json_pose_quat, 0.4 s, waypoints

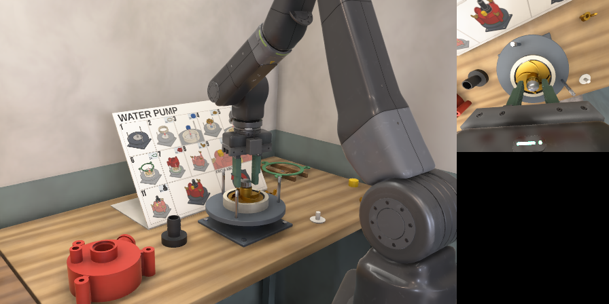R 453 -269 118, 0 0 -100, -61 -79 0, 37. Base. Camera 36 652 484, 43 -86 -28, -89 -46 1
{"arm": {"position": [0.453, -0.269, 0.118], "rotation": [0.000, -0.946, 0.324, 0.002], "gripper": 0.037}, "base": [0.000, 0.000, 0.000]}

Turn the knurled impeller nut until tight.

{"arm": {"gripper": 0.005}}
